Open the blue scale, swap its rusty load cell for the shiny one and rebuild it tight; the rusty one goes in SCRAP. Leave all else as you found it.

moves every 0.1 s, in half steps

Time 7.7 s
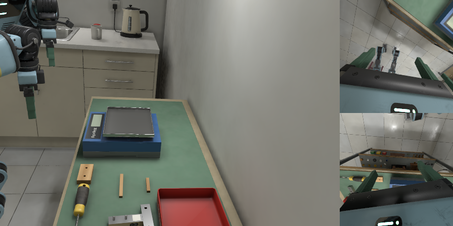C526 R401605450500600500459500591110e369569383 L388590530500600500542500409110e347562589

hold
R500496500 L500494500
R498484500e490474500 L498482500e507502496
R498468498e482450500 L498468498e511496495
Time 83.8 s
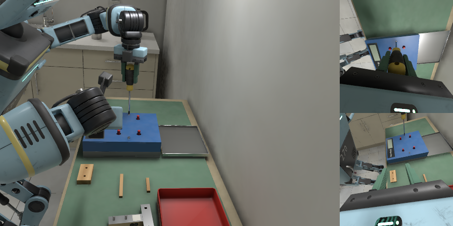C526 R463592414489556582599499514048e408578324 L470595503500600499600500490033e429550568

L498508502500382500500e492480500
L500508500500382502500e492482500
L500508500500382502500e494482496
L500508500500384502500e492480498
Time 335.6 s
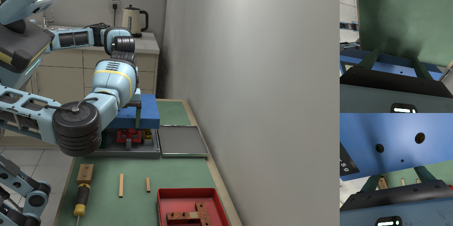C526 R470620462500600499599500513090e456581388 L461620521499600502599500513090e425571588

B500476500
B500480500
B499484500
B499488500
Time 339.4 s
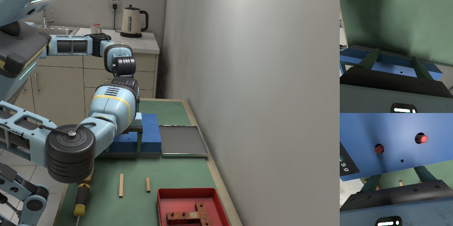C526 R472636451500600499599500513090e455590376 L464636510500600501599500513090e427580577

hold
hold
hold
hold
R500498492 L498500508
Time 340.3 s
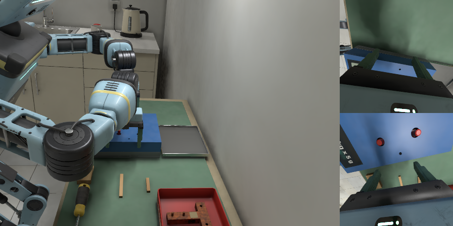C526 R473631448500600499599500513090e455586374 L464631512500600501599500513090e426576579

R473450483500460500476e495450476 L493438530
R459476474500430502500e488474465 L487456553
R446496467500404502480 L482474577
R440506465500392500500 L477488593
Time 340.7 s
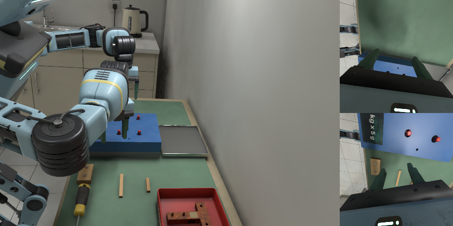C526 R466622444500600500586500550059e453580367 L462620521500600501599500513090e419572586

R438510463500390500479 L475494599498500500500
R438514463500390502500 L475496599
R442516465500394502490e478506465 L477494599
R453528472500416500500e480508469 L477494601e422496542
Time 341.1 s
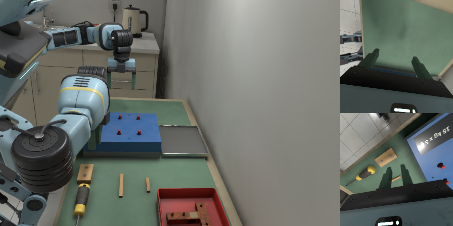C526 R451625435500600500513500599024e448582358 L456618545500600500599500513090e402573599

R467540480500444500500 L477494593
R483552489498472500500 L485498557
R494558496 L495500520
R500538498 L502500502
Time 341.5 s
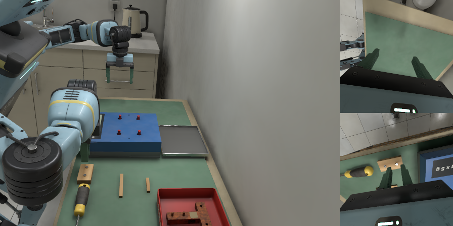C526 R446635432500600500486500599024e445587355 L452617558500600500599500513090e392573604

hold
hold
hold
R502516502502500502500
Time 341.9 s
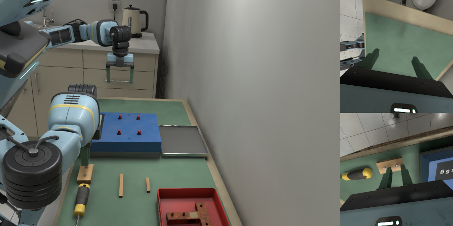C526 R446637432500600500487500599024e445588355 L453617558500600501599500513090e392573604

R504530502
R502530500
R500520502
R500510502
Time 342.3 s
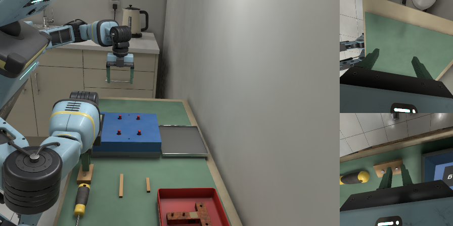C526 R447642433499600501487499599024e444591355 L453617558500600501599500513090e392573604

hold
R502500500500500500476
hold
R500500500
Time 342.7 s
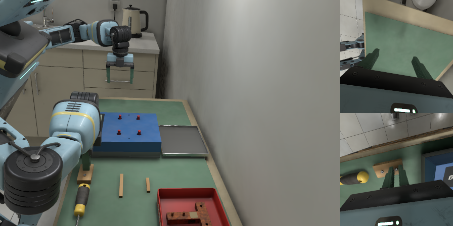C526 R447643433499600500487499599009e444591355 L453617558500600501599500513090e392573604

hold
hold
hold
R500490500
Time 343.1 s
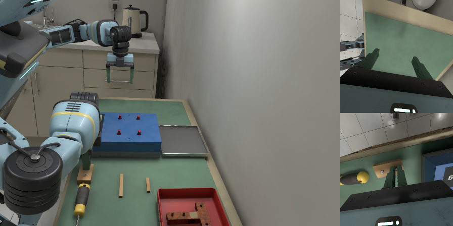C526 R447642433499600500487499599008e444591355 L453617558500600501599500513090e392573604

R500474500
R500444500
R500422500
R503420510e517454515
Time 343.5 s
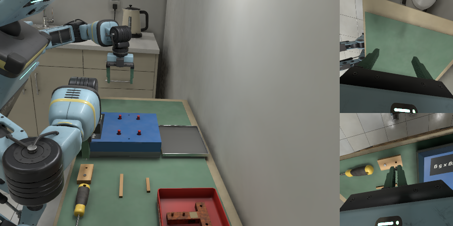C526 R447629433500600501487499599008e445586355 L453617558500600501599500513090e392573604

R509432524
R519454555
R528476583
R533490602
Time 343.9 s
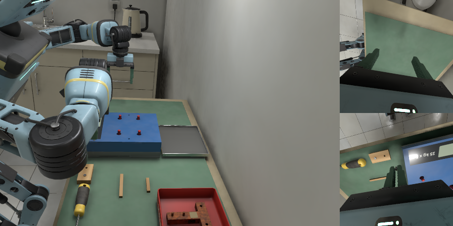C526 R451621446499600500487500599008e453580367 L453617558500600501599500513090e392573604

R537496608
R539498608
R539500608e523488603
R539500610
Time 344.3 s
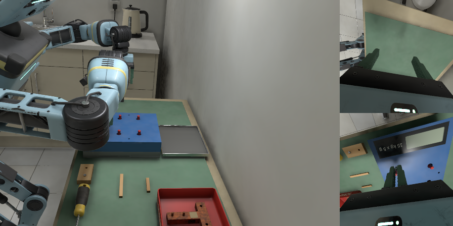C526 R459621470499600500487500599008e460579391 L453617558500600501599500513090e392573604

R539500610
R539500610
R539500608
R537504604
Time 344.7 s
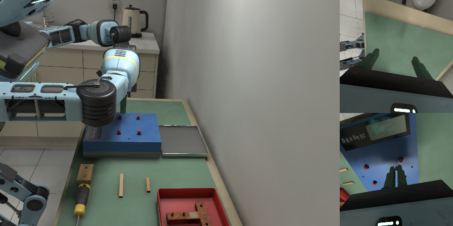C526 R467620493499600500487500599008e460577414 L453617558500600501599500513090e393573604

R533506592
R521504557
hold
hold
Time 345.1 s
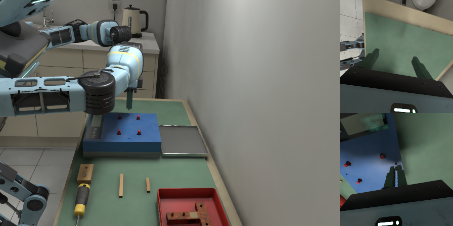C526 R470621503500600500487500599008e457575428 L453617558500600501599500513090e392573604

hold
hold
hold
R500502500
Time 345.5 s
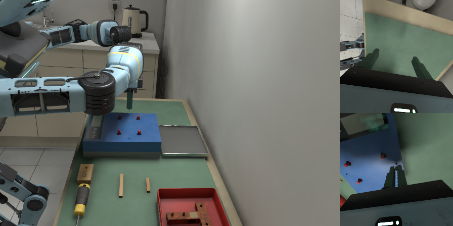C526 R470621503500600500487500599008e457576427 L453617558500600501599500513090e392573604

R500506502
R500508502
R500510502
R500510500
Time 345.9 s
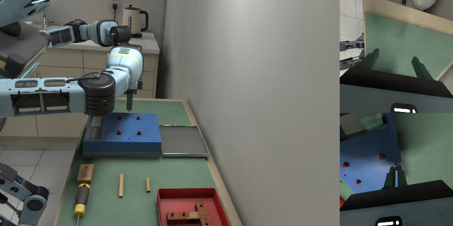C526 R470623504500600500487500599008e457576428 L453617558500600501599500513090e392573604

R500512500
R500512500500502500500
R500512500
R500510500
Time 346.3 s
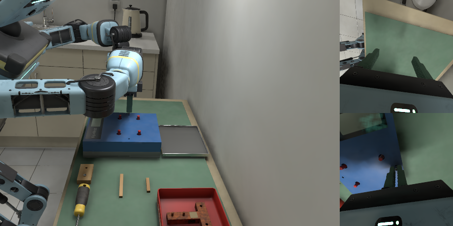C526 R470625504500600500487500599008e457578427 L453617558500600501599500513090e392573604

R500512500
R500512500
R500512500
R500510500
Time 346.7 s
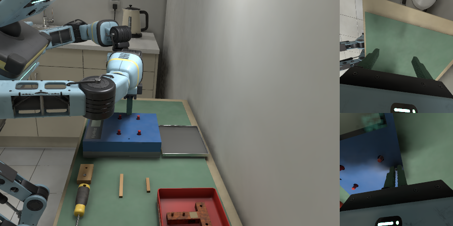C526 R470628504500600500487500599008e457579427 L453617558500600501599500513090e392573604

R500512500
R500508500
R500500500
hold
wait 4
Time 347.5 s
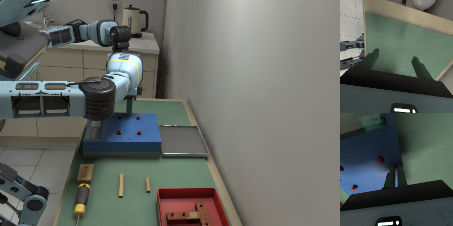C526 R470629503500600500487500599008e457579427 L453617558500600501599500513090e392573604

R500500502500500500514
hold
hold
hold
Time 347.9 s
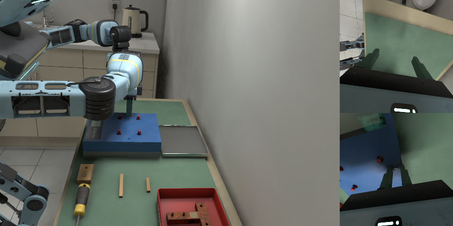C526 R470629504500600500487500599022e457579427 L453617558500600501599500513090e392573604

R500496498
R500474498
R499454490
R488462459
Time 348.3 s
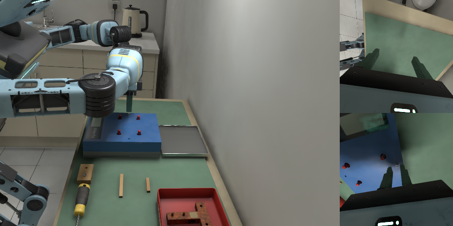C526 R470622502500600500487500599022e457577427 L453617558500600500599500513090e392573604

R478484425
R475498405
R471504396
R469508394
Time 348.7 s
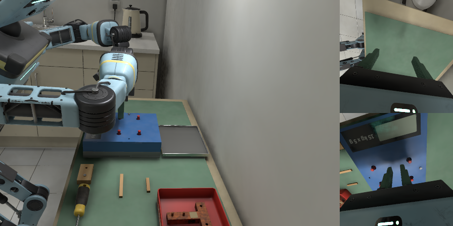C526 R464622481500600501487499599022e461578407 L453617558500600500599500513090e392573604

R469508396
R469506396
R469506394
R469508394
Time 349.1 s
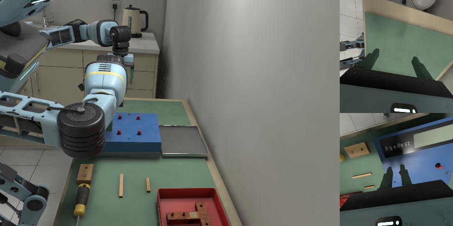C526 R458623459500600501488499599022e459580385 L453617558500600500599500513090e392573604

R469508396
R471506396
R471506396498500500503
R469508398e445496401
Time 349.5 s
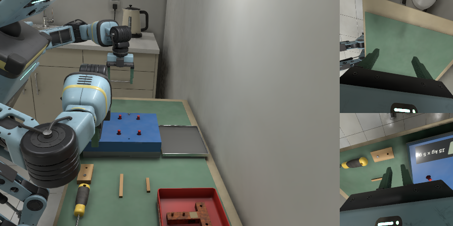C526 R452624437500600500488500599025e451582363 L453617558500600500599500513090e392573604

R471512406
R480524429
R488538453
R495554478
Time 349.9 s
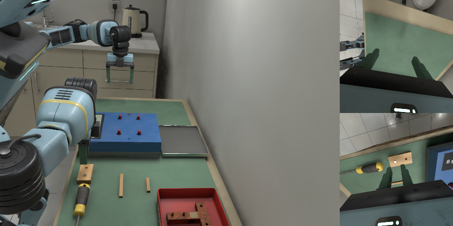C526 R448630423500600500488500599025e439583347 L453617558500600500599500513090e392573604

R498558492
R498538500
hold
hold
hold
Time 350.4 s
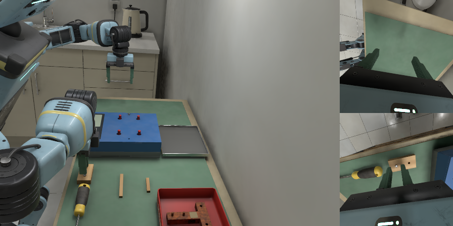C526 R447637423500600500488500599025e438587346 L453617558500600501599500513090e392573604

R504514498
R504528498
R504528498
R502520500
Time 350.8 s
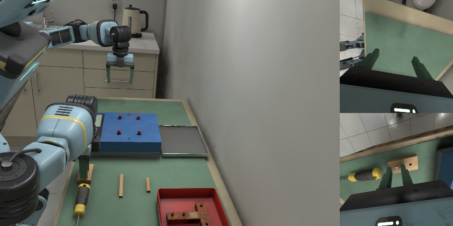C526 R448641423500600500487500599025e437589346 L453617558500600501599500513090e392573604

R500510500
hold
hold
R500500500500500500475
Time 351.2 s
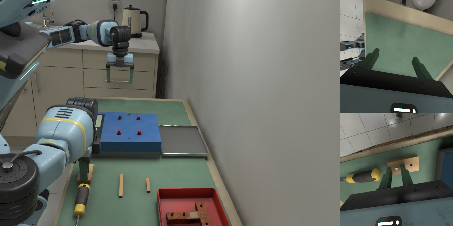C526 R448643423500600500487500599025e437590346 L453617558500600501599500513090e392573604

hold
hold
hold
hold
hold
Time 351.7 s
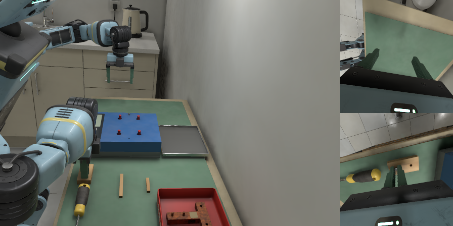C526 R448643423500600500487500599008e437590346 L453617558500600501599500513090e392573604

R500490500
R500474500
R500448500
R500428500e508460502
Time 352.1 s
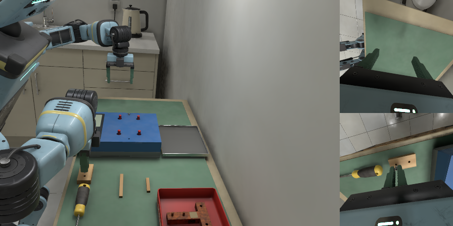C526 R448635423500600500488500599008e438587346 L453617558500600501599500513090e392573604

R504424506
R511430517
R528450537
R547470558
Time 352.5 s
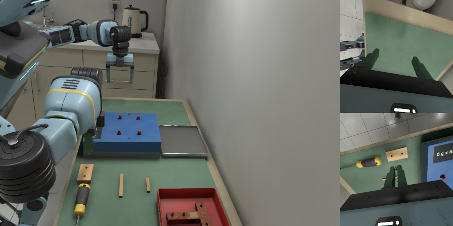C526 R451622427500600500488500599008e442580351 L453617558500600501599500513090e392573604

R560486575
R566494583
R568498588e546492586
R568500586502500498500
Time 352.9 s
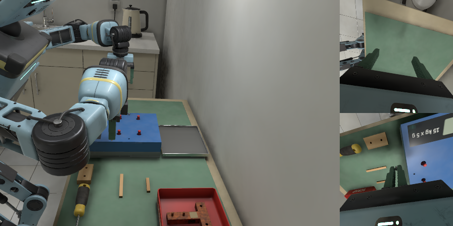C526 R466620446499600500488500599008e454579369 L453617558500600501599500513090e392573604

R566502583
R558506573
R536504546
R513502515
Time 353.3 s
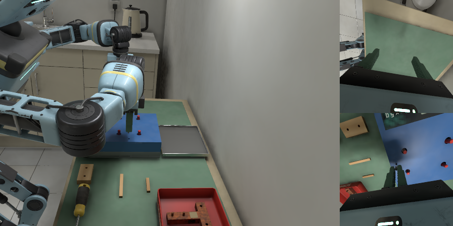C526 R476621459500600500488500599008e459578384 L453617558500600501599500513090e392573604

hold
hold
hold
hold
R500502500
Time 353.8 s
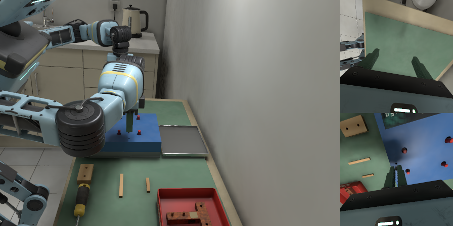C526 R476621459500600500488500599008e459579384 L453617558500600501599500513090e392573604

R502504500
R502508500
R500510502
R500510500
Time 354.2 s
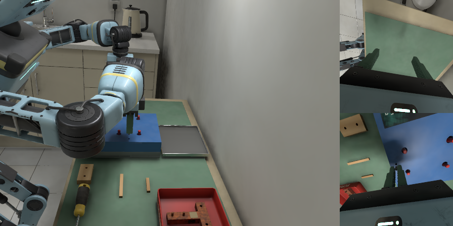C526 R476623459500600500488500599008e459579384 L453617558500600501599500513090e392573604

R500510500
R500510500
R500510500
R500510500
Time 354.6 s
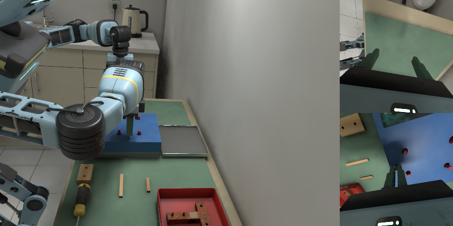C526 R476625459500600500488500599008e459580384 L453617558500600501599500513090e392573604

R500510500
R500510500
R500510500
R500510500
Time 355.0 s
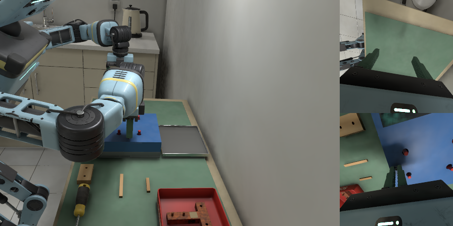C526 R476627459500600500488500599008e458582384 L453617558500600501599500513090e392573604

R500510500
R500510500
R500512500
hold
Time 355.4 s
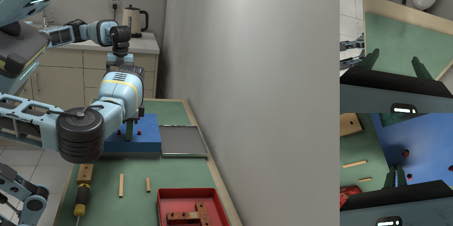C526 R476629459500600500488500599008e458583384 L453617558500600501599500513090e392573604

R500500500
hold
hold
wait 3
R502500500500498500514 L502484458490500499496
